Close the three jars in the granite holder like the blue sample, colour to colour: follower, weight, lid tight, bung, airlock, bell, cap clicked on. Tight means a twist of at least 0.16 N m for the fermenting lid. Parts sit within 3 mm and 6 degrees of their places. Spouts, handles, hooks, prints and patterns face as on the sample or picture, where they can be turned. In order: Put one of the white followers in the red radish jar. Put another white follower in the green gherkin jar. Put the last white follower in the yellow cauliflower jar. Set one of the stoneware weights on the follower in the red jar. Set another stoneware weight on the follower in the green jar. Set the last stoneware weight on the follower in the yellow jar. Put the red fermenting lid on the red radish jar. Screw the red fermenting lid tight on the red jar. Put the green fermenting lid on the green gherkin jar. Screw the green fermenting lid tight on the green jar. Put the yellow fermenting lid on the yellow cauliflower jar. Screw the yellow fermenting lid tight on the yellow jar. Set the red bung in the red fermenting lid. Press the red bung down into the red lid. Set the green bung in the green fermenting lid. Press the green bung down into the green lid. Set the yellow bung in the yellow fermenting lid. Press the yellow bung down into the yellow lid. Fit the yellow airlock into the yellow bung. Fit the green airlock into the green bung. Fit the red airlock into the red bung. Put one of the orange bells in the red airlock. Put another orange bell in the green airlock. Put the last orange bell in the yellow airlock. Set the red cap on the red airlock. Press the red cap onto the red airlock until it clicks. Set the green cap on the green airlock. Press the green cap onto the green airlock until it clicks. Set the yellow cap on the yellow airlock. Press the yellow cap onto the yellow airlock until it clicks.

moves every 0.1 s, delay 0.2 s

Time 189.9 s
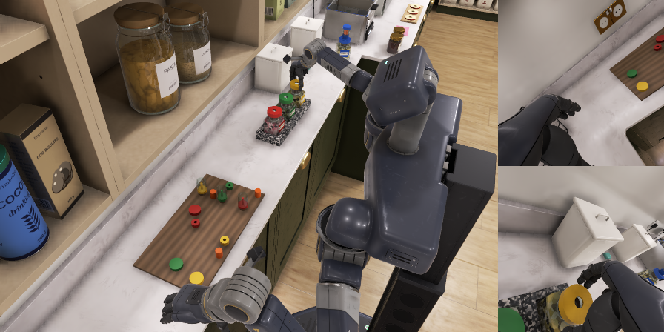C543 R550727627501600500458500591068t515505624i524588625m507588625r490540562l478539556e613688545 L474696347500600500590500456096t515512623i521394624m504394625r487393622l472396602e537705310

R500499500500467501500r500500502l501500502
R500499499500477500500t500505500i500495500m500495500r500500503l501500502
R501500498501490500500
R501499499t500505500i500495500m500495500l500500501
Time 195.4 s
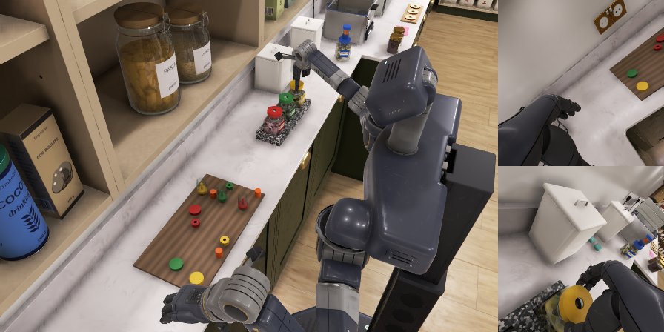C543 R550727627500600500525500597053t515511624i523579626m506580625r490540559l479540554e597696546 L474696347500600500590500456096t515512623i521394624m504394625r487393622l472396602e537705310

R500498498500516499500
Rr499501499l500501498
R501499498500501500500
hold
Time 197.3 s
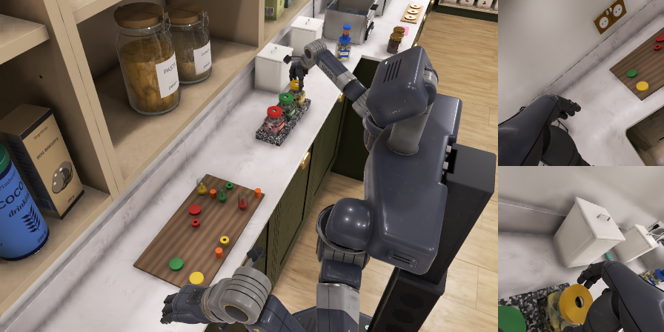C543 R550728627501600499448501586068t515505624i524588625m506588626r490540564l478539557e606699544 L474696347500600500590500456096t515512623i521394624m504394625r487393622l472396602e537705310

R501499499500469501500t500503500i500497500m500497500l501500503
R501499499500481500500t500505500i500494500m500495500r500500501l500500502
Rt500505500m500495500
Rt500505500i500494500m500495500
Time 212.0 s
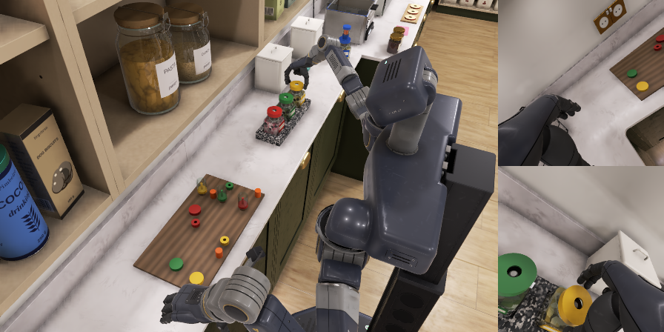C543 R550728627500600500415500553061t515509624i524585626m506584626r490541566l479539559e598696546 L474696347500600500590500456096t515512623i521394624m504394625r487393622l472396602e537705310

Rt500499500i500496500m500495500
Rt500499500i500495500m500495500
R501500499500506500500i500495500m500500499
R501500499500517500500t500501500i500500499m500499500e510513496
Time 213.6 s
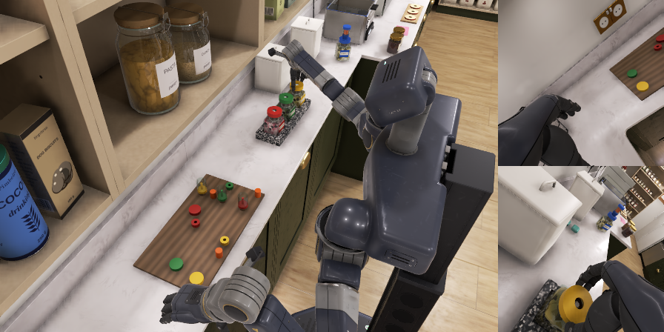C543 R550728627500600500551500586053t514512625i524580625m506580626r491540558l479540553e585698544 L474696347500600500590500456096t515512623i521394624m504394625r487393622l472396602e537705310

Rt501510499m500493498r500501499l500501499
Rt501505500i499497500m500496499
Rt500501500i500499500m500499500r500500501l500500501
Rt500499500i500501500m500501500r500499501l500499501
Rt500497500i500503500m500503500
R500499499500494500500t500496500i500504500m500504500
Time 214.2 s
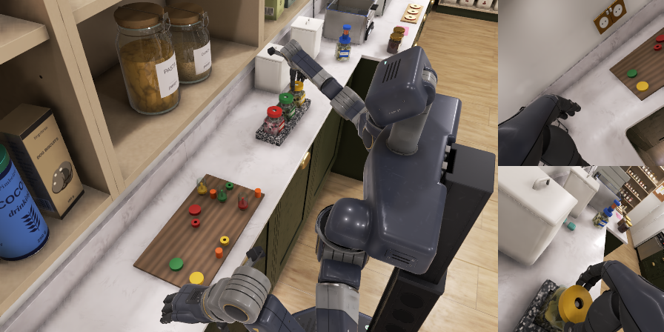C543 R550728627500600500551500586056t515510625i524581625m507582626r490541558l478540552e585698544 L474696347500600500590500456096t515512623i521394624m504394625r487393622l472396602e537705310

R500499499500482500500t500494500i500507500m500507500r500500501l501500501
R502500499500470500500t500497500i500505500m500505500r500499504
R502500499500457500500l501499505e533516496
R502500499500450500500r500498503
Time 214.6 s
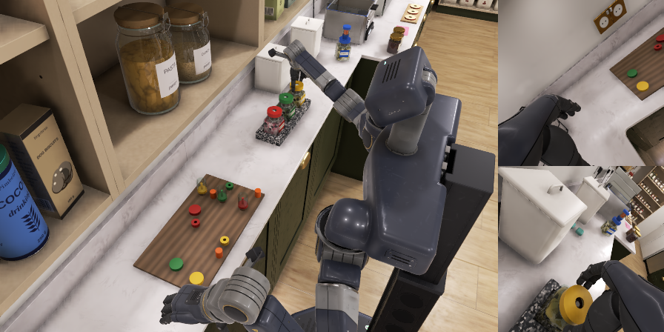C543 R550728627500600500527500596067t515505625i524587625m507588626r490540559l479540553e591702544 L474696347500600500590500456096t515512623i521394624m504394625r487393622l472396602e537705310

R501500500500449501500r500500502
R500499500500453501500r500500502l500500502
R501498500500461501500r500500502l500500502
R501499500500472501500t500504500i499495500m500495500r500501503l500500502
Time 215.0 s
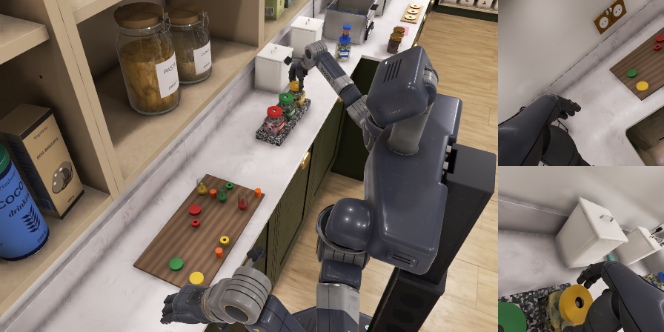C543 R550728627500600500454500589067t515505625i524588625m507589626r490539563l479539558e601705543 L474696347500600500590500456096t515512623i521394624m504394625r487393622l472396602e537705310

R501500499500487500500
Rt500504500i500495500m500495500
Rt500504500i500495500m500495500
R501499499t500504500i500495500m500494500
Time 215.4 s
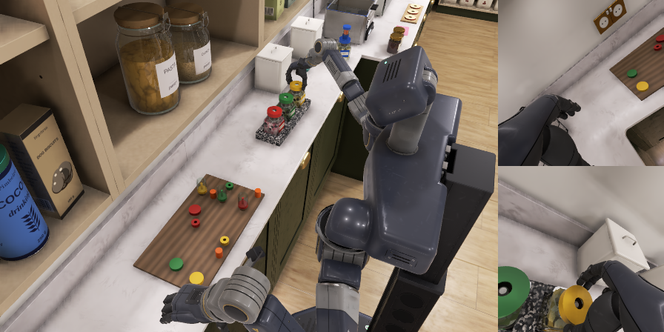C543 R550728627500600500433500574058t515509625i524582625m507583626r490540566l479539560e601702544 L474696347500600500590500456096t515512623i521394624m504394625r487393622l472396602e537705310

Ri500495500m500494500
R501499499500504500500t500502500i500499500m500498499
R501499499500516500500t501507500i500498500m500497499r500500499l500500498
R501499499500529500500t501512499i499496499m500495498r500500497
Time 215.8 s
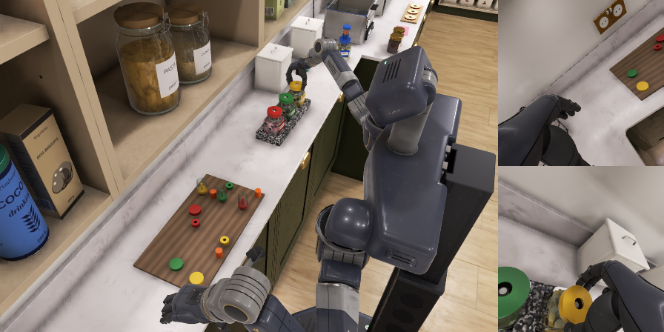C543 R550728627500600500435500576055t514510625i524580626m507580626r490540566l479539560e601702543 L474696347500600500590500456096t515512623i521394624m504394625r487393622l472396602e537705310

R501499499500542500500l501500497e490510496
R501499499500550500500t501512499i499493500m499493499r500500497
R501499499501553500500t503511499i499493500m499492499r500500497l501501497
R502499500501550500500t505510499r500500497
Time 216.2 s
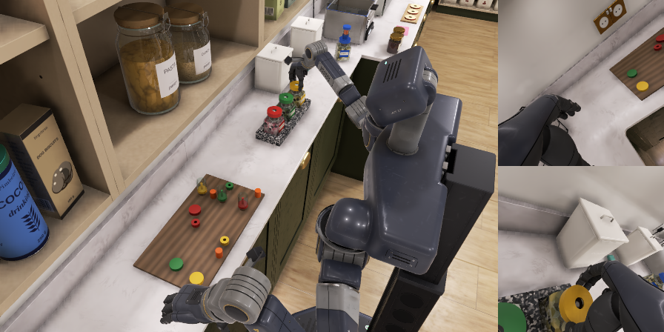C543 R550728627500600499488501599053t512513624i524580625m507582625r490540563l479539557e597706542 L474696347500600500590500456096t515512623i521394624m504394625r487393622l472396602e537705310

R503499499500541500500m499490498r500500497l500500498
R502499498500529500500t507511499m499491498r500500497l500500498
R500498499500515500500
Rt509512499m500494499r500501498l500501498
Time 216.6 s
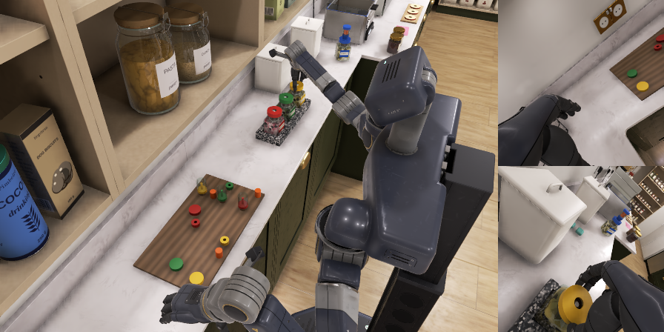C543 R551729627500600500547500588053t511512624i525580626m506580625r490540559l479540554e585700544 L474696347500600500590500456096t515512623i521394624m504394625r487393622l472396602e537705310

hold
hold
Rt503507500i499496500m500496500
Rt498501500i500499500m500499500
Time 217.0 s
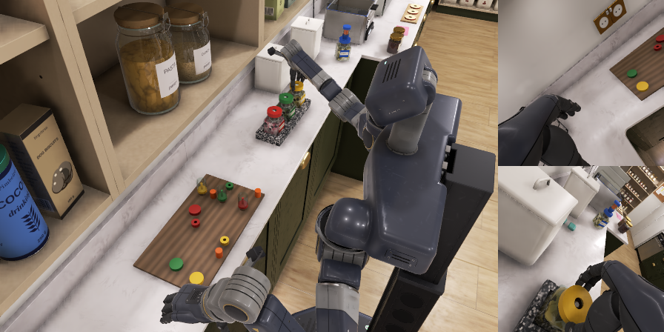C543 R550728627500600500551500586053t514512624i525580626m506580626r491541557l479541552e584699544 L474696347500600500590500456096t515512623i521394624m504394625r487393622l472396602e537705310

Rt497499500i500501500m500501500l500500501
Rt498497500i500502500m500502500
Rt499496500i500504500m500503500
Rt500494500i500507500m500506500r500499502l500499501
R501500499t501496500i499506500m500506500l501499504
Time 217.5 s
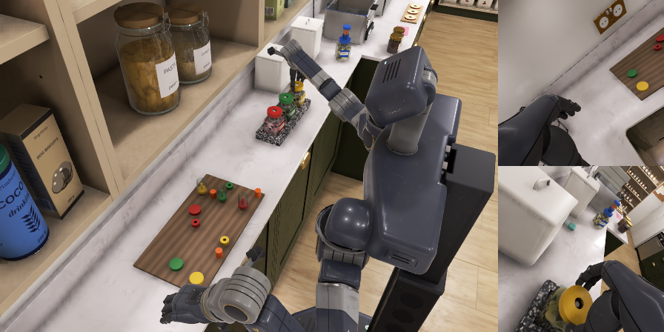C543 R550728627500600500551500586059t512509624i525582626m506583626r491541557l478541553e584699544 L474696347500600500590500456096t515512623i521394624m504394625r487393622l472396602e537705310

Rt502498500m500504499r500499506
R501500499500496500500t502500500l500500503
R501499499500487500500t502500500l500500503
R502499499500477500500r500500502
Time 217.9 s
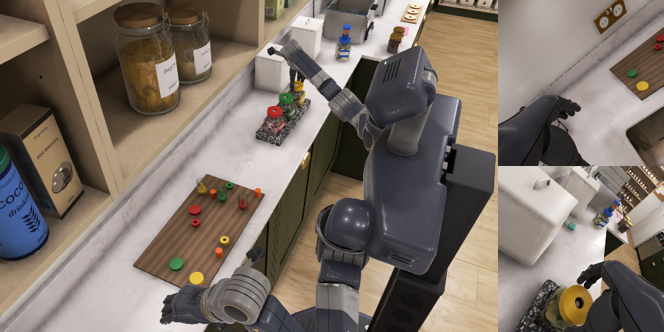C543 R550728627500600500549500587068t514505624i524588626m506589625r491540563l479540556e584699544 L474696347500600500590500456096t515512623i521394624m504394625r487393622l472396602e537705310

R501499499500467500500r500500502e527513498
R501500499500460500500l500500501
R501500500500458500500r499501501
R501499500500460501500
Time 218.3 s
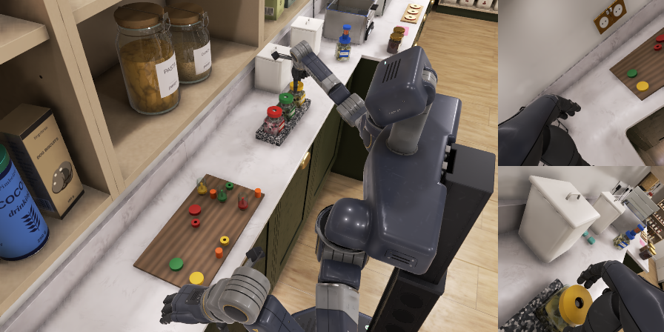C543 R550728627501600500503500600068t515505624i524588626m506589625r491540565l479540559e595705543 L474696347500600500590500456096t515512623i521394624m504394625r487393622l472396602e537705310

R501499499500468501500r500500501
R501499499500478500500t500505500i500497499m500495500
hold
R501499499500498500500t500505500i500496500m500495500
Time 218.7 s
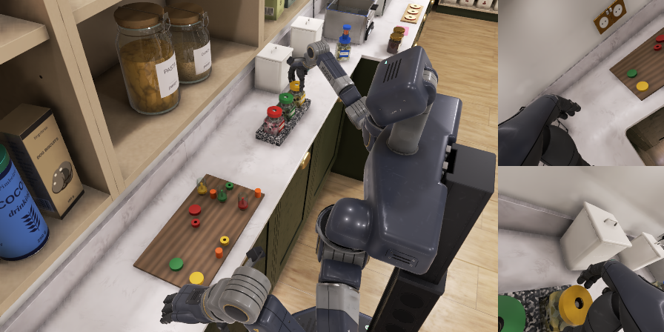C543 R550728627500600500456500590066t515506624i524587626m506588625r490540566l478540559e600706542 L474696347500600500590500456096t515512623i521394624m504394625r487393622l472396602e537705310

Rt500505500i500494500m500495500
Rm500495500
Rt500499500i500495500m500495500
R501500500500502500500t500502500i500499500m500499500
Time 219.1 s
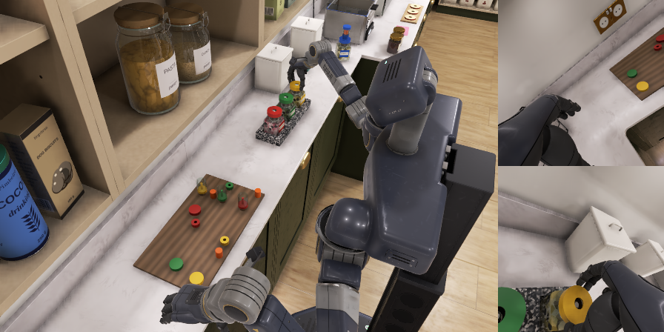C543 R550728627500600500454500589055t515511624i524581625m506582625r490540566l479540559e600706542 L474696347500600500590500456096t515512623i521394624m504394625r487393622l472396602e537705310

R501500499500509500500t500507500i500498500m500498500r500501499l500500499
R501499499500517500500t501512499i499496500m500497499r500500497l500500497
R501499499500524500500t501512499i499495500m500495499l501500497
R501499499501526500500t503512499i499494500m500493499r500500497
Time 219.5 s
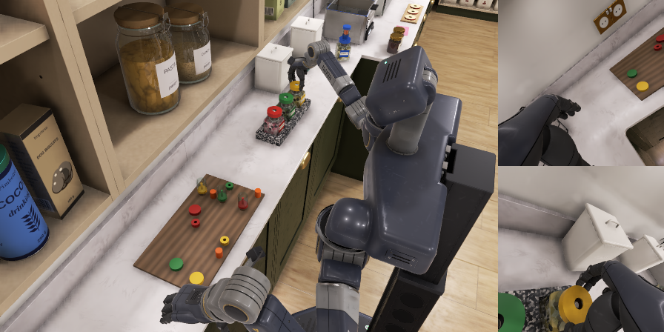C543 R550728627500600500467500594054t513512624i524580625m506582625r490540565l478540558e599706542 L474696347500600500590500456096t515512623i521394624m504394625r487393622l472396602e537705310

R500499499501523500500t505512499i499493499r500500497l501501498e493496502
R501499500500516500500t507511499m499492499l500500498
R500499499500508500500t509512499m499493499r500500497l500500498
R500499499t510512500r500500497l500500498
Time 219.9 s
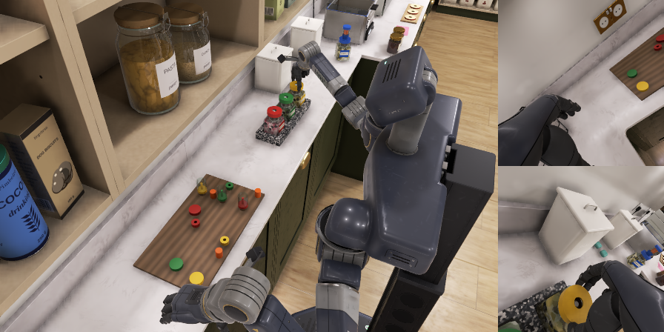C543 R550728627500600500499500600052t510513624i525580625m507581625r491540561l479540555e596706542 L474696347500600500590500456096t515512623i521394624m504394625r487393622l472396602e537705310

Rt511512500l500501498
Rr499501498l500501498
Rt507508500i499496500m500496500r500500499l500500499
Rt501501500i500499500m500499500r500500501l500499501
Rt500499500i500501500m500501500
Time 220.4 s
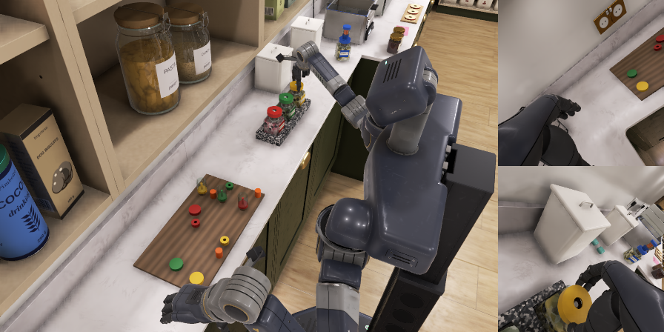C543 R550728627500600500500500600053t510512624i525580625m507581626r490540558l478541552e596705543 L474696347500600500590500456096t515512623i521394624m504394625r487393622l472396602e537705310

Rt500497500i500502500m500502500
Rt500497500i500504500m500504500
Rt501494500i500507500m500506500r500500501l500500501
Rt503495500i499506500r500500502l500500503
Rt504497500
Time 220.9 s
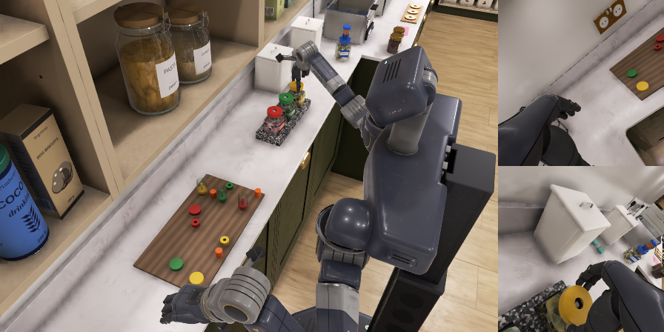C543 R550728627500600500501500600060t509509624i525583625m507584626r490540559l478540553e595705543 L474696347500600500590500456096t515512623i521394624m504394625r487393622l472396602e537705310

Rt504499500r500500502l500500503
Rr500500502
R502500499r500500502l500500502
Rt501500500r500500502
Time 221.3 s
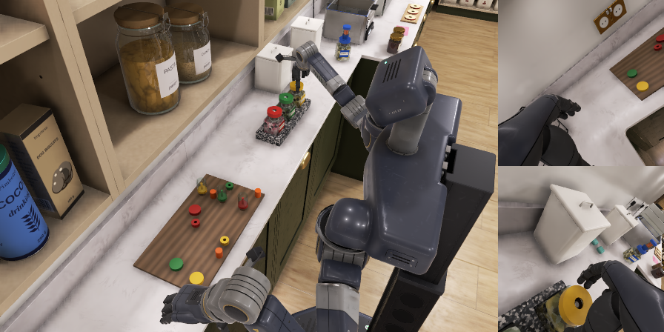C543 R550728627500600500501500600068t514505624i524588625m507588626r490540562l478540557e595705543 L474696347500600500590500456096t515512623i521394624m504394625r487393622l472396602e537705310

Rr500500502l501500501
Rr500500502l501500501
R501498499t500498500i500502500m500502500
R501494499r500500501l500499501
R501487499t500499500
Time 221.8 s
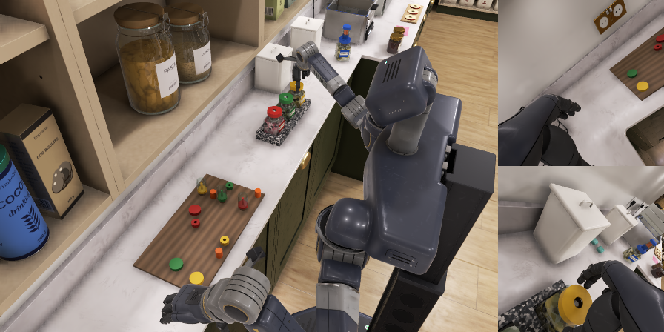C543 R551728627500600500501500600069t515505624i524589625m507588626r490540565l479540559e596706542 L474696347500600500590500456096t515512623i521394624m504394625r487393622l472396602e537705310

R498477495500499500500
R496469488500498500500t500503500i500498500m500497500
R491477473500495500500t500512500i500489500m500489500
R486490458500492500500t500513500i500488500m500488500
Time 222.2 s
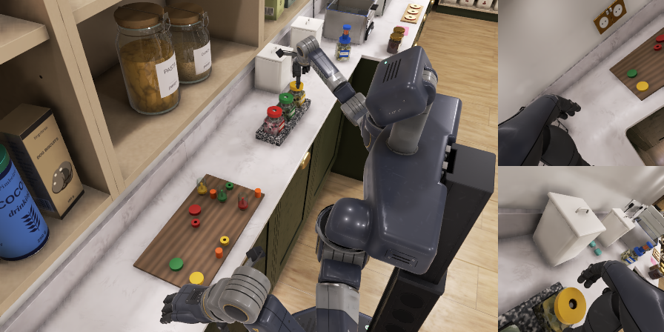C543 R549718623500600501499499600068t515505624i524589625m507588626r491540566l479539560e595702544 L474696347500600500590500456096t515512623i521394624m504394625r487393622l472396602e537705310

R483500451499491500500t500512500i500488500m500488500
R481504449499491500500t500502500i500499500m500498499e505521490
R481505449499490500500i500498500m500498500e504518491
R482505450499490500500t500499500m500499500e501518490
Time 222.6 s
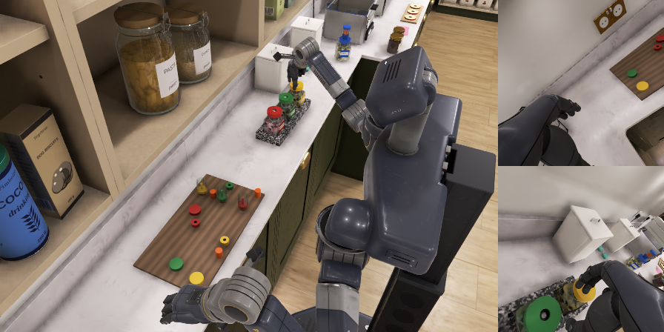C543 R542717604500600501487499599044t515517624i524577626m507576625r491540566l479539560e598711540 L474696347500600500590500456096t515512623i521394624m504394625r487393622l472396602e537705310

R482505449499490500500t500505500i500495500m500496500l500500499e498517490
R481504449499490500500t500504500i500497500m500498500l501500500e496515491
R481504449499490500500t500504500i500497500m500498500e494513492
R482505449499491500500t500501500i500501500m500501500e492512492
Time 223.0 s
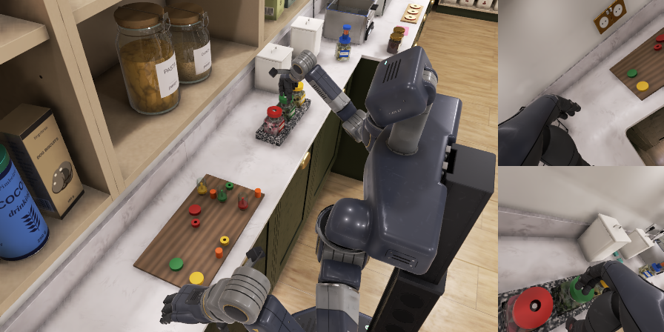C543 R533719582500600501472499596039t515519624i524574626m507574625r491540566l479539559e597718536 L474696347500600500590500456096t515512623i521394624m504394625r487393622l472396602e537705310

R482505450499491500500i500501500m500501500e491510492
R482504451499490500500t500499500e489508493
R482504450499490500500e487508493
R482504450500490500500e485507494
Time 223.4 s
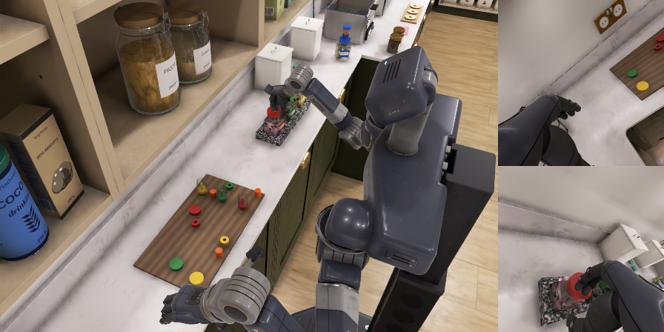C543 R525721560500600500458500591039t515520624i524574626m507574625r491540566l479539559e593723532 L474696347500600500590500456096t515512623i521394624m504394625r487393622l472396602e537705310

R482504451500491500500e483505494
R482504451499491500500e481503494
R482504450499490500500e479502494
R483504450499490500500e477502494
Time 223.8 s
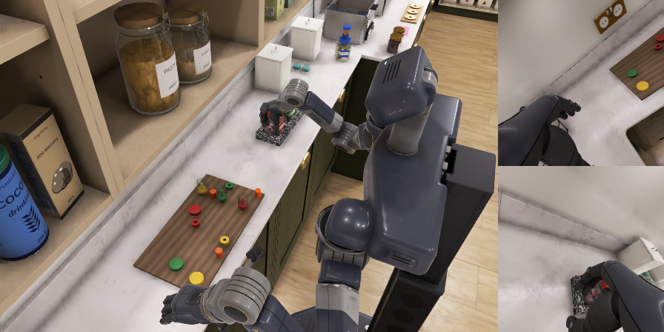C543 R516723538500600501445500584040t515519624i524574626m507575625r491540566l479539559e586725529 L474696347500600500590500456096t515512623i521394624m504394625r487393622l472396602e537705310

R483504451499491500500e476499495
R482503451500491500500e476494498
R482503451500490500500e476489500
R483504451499490500500e474489497
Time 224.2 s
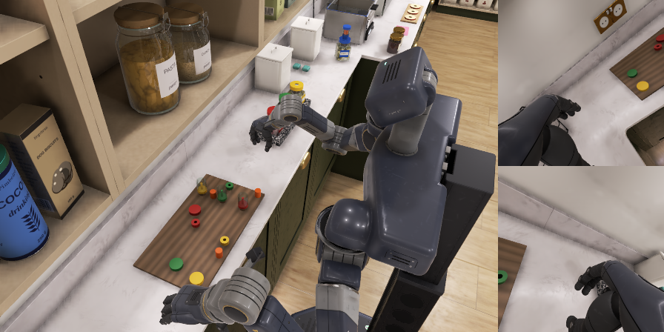C543 R507725513500600501432500574040t515519624i524574626m507575625r491540566l479539559e575724527 L474696347500600500590500456096t515512623i521394624m504394625r487393622l472396602e537705310

R481504452499490501500e471493492
R478504453500489501500e469495487
R475505455500488500500e470495484
R472506458499487500500e473494484
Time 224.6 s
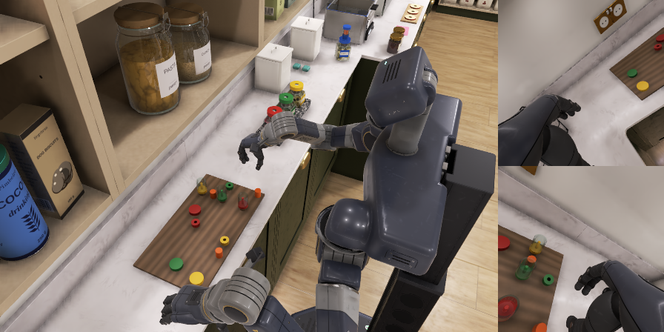C543 R498727494500600501423500563040t515519624i524574626m507575625r491540566l479539559e562720524 L474696347500600500590500456096t515512623i521394624m504394625r487393622l472396602e537705310

R468507461499486500500e475493484
R465507464500485500500e476492484
R462507467500484501500e478491485
R459508470499483501500e480491486
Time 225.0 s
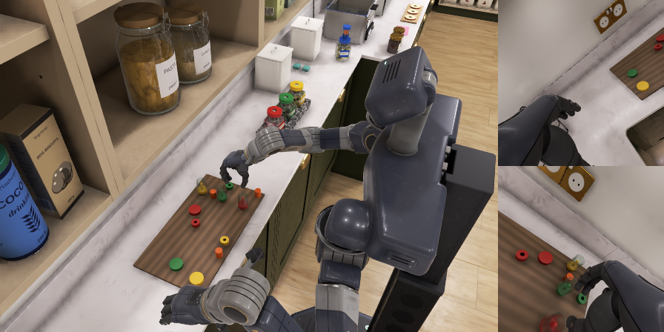C543 R481731474501600501410501543040t515519624i524574626m507575625r491540566l479539559e550717517 L474696347500600500590500456096t515512623i521394624m504394625r487393622l472396602e537705310

R457508473499483501500e481490485
R457508474499483501500e481489484
R463513478500485501500
R471519484500488501500
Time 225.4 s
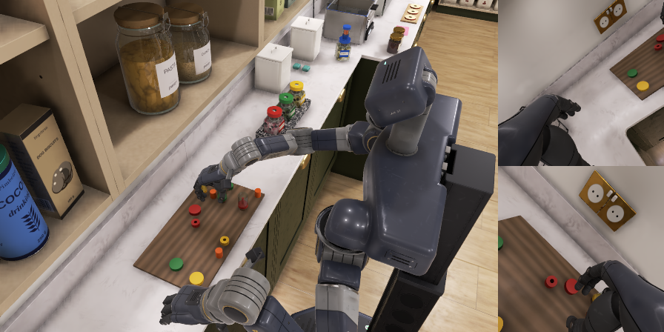C543 R464734462501600500402501521040t515519624i524574626m507575625r491540566l479539559e541712510 L474696347500600500590500456096t515512623i521394624m504394625r487393622l472396602e537705310

R483519491499493501500
R494516498
R500510502
R502503502500500501500
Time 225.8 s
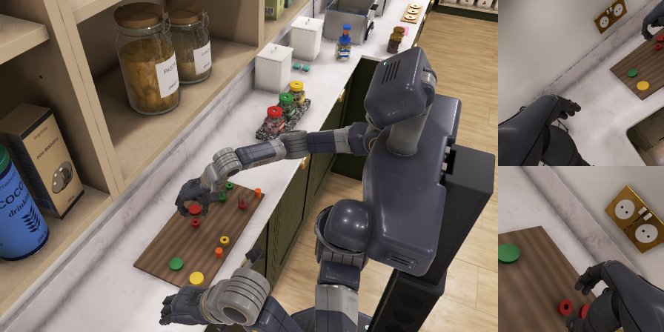C543 R455742457501600500400501509040t515519624i524574626m507575625r491540566l479539559e538713505 L473696347500600500590500456096t515512623i521394624m504394625r487393622l472396602e537705310

hold
hold
hold
hold
R501499502
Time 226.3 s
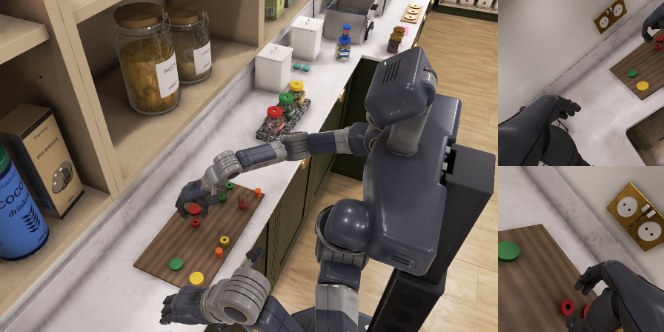C543 R456743457500600500400500509040t515519624i524574626m507575625r491540566l479539559e539713505 L474696347500600500590500456096t515512623i521394624m504394625r487393622l472396602e537705310

hold
hold
R501499501
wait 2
R501504500
R501510500
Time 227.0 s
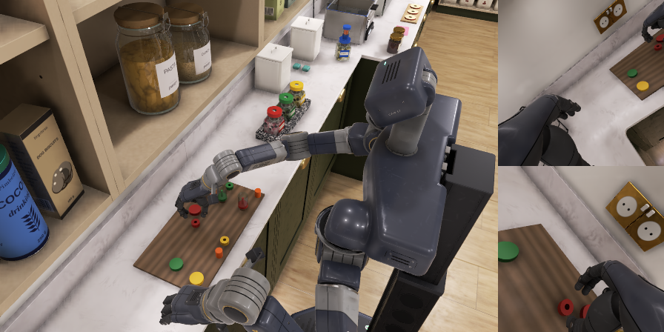C543 R455743457500600500400500509040t515519624i524574626m507575625r491540566l479539559e539713505 L474696347500600500590500456096t515512623i521394624m504394625r487393622l472396602e537705310

R502517500
R501521501
R501517501
R501511501t500505500i500495500m500496500
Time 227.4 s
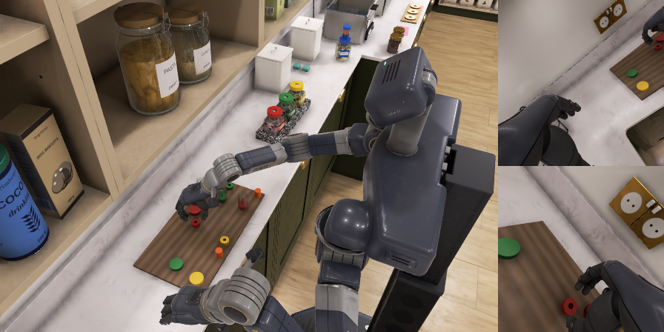C543 R455749457500600500400500509040t515519624i524574626m507575625r491540566l479539559e541717505 L474696347500600500590500456096t515512623i521394624m504394625r487393622l472396602e537705310

Ri500494500m500495500
Rt500505500i500494500m500495500
R502499500t500504500i500494500m500495500
Rt500504500i500494500m500495500
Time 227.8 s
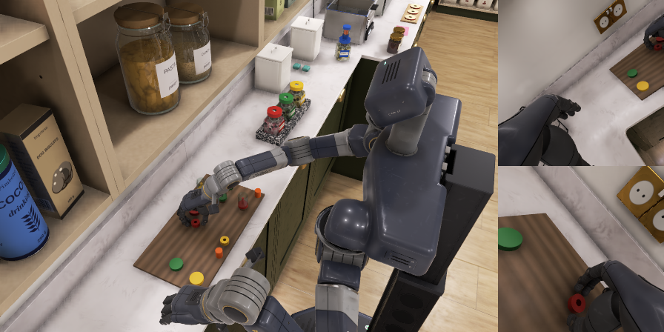C543 R455754458501600500400500509031t515523624i524569626m507571625r491540566l479539559e542718504 L474696347500600500590500456096t515512623i521394624m504394625r487393622l472396602e537705310

Rt500504500i500494500m500495500
Rt500505500i500494500m500495500
Rt500499500i500499500m500495500
Rt500504499i499497499m500499499
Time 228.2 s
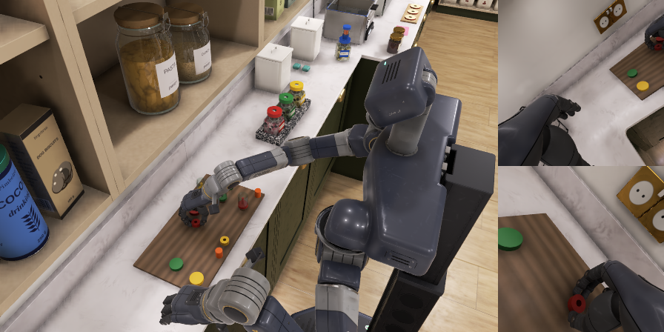C543 R455753457500600500400500509022t515527625i524563626m507564626r491540566l479539559e542718504 L474696347500600500590500456096t515512623i521394624m504394625r487393622l472396602e537705310

Rt501509497i499496498m499498498r499500499l500501499
Rt501511497r500500497l500500497
R501498500i499495499m500497499r500500497
R501492500m500496499r500500497l501500497e497494502
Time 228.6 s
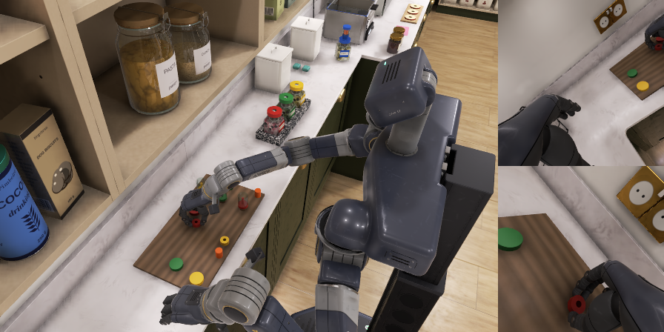C543 R455753457500600500400500509021t515527624i524562626m506564625r490540565l479539559e542718504 L474696347500600500590500456096t515512623i521394624m504394625r487393622l472396602e537705310

R502485501i499494498r500500497e496491504
R506474505500501501500r500500497l501501498
R511466509500502500500r500500497l500500498
R522469519500504500500t500509498m500496498l500500498
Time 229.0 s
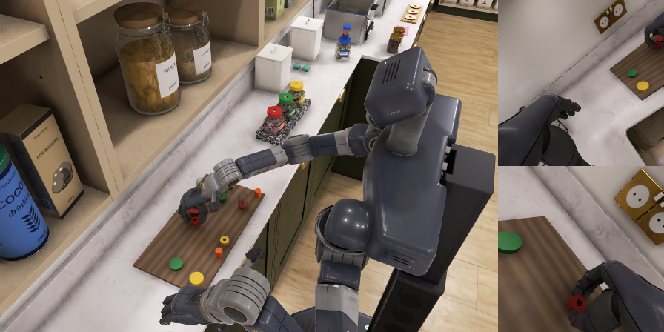C543 R456749458500600500400500510020t515528624i524562626m506564625r490540561l479539555e541715506 L474696347500600500590500456096t515512623i521394624m504394625r487393622l472396602e537705310

R533477529500505500500t500511498i499494499m500495498r500501497l500500498
R539484534500506500500t501512497i499493498l500501498e524507525
R541489536500507499500e528508525
R542492536500507499500r499501499l500501499e531510522
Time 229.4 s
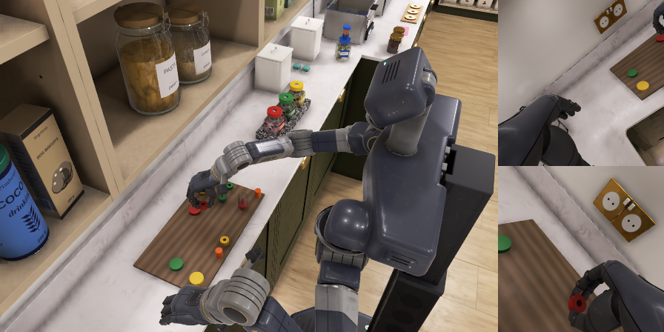C543 R466737467499600500401499516020t515528624i524562626m506564625r491540558l479540553e548716515 L474696347500600500590500456096t515512623i521394624m504394625r487393622l472396602e537705310

R542493536500507499500l500501499e533511519
R541492537500507499500e534510517
R540491538500507499500r500502499e535509515
R539492539500507500500e535506513
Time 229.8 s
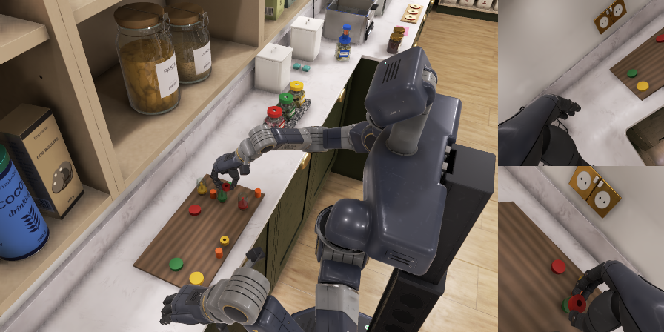C543 R487732485500600500404500528019t515528624i524562625m506564625r490541556l478541551e562721524 L474696347500600500590500456096t515512623i521394624m504394625r487393622l472396602e537705310

R537492541500508500500
R534492544500508499500
R530491546500507499500
R527491547500507499500e532500508
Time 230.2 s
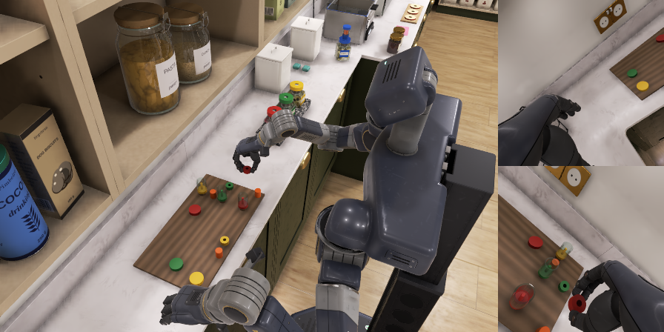C543 R501729501499600500407499538019t515528624i524562625m506564625r490543556l478541551e579724529 L474696347500600500590500456096t515512623i521394624m504394625r487393622l472396602e537705310

R525491548500508499500e529497507
R522490549501508500500e526497506
R519491551501508500500e522496505
R515491552500507500500e517493506
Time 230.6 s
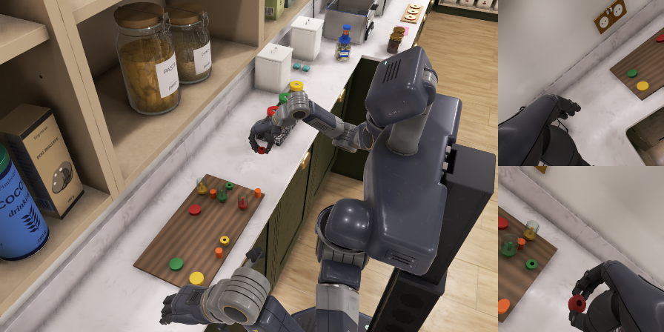C543 R513725525500600500413500549019t515528624i524562625m506564625r490543556l478541551e592724531 L474696347500600500590500456096t515512623i521394624m504394625r487393622l472396602e537705310

R512491552500507500500e513491507
R511491553500508500500e510490507
R510491553501507500500e508488508
R510491553501507500500e506487509
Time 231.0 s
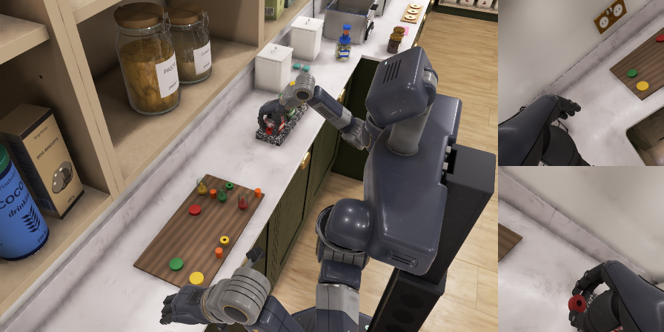C543 R519721548500600499419500559019t515528624i524562625m506564625r490543556l478541551e599721534 L474696347500600500590500456096t515512623i521394624m504394625r487393622l472396602e537705310

R509491551500508500500e503486509
R509492548500507500500e502486508
R508495543501506501500
R506503527
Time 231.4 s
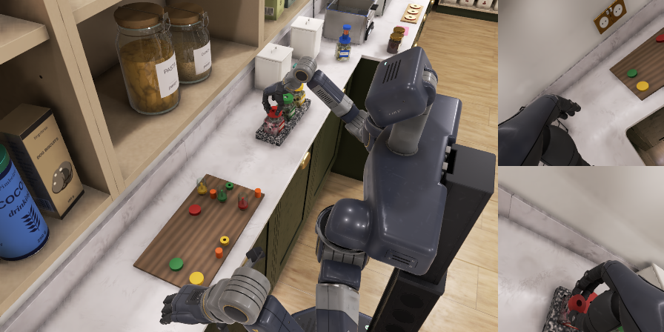C543 R522717569500600499425501567019t515528624i524562625m506564625r490543556l478541551e601714538 L474696347500600500590500456096t515512623i521394624m504394625r487393622l472396602e537705310

R503509511501502500500
R501507502
hold
hold
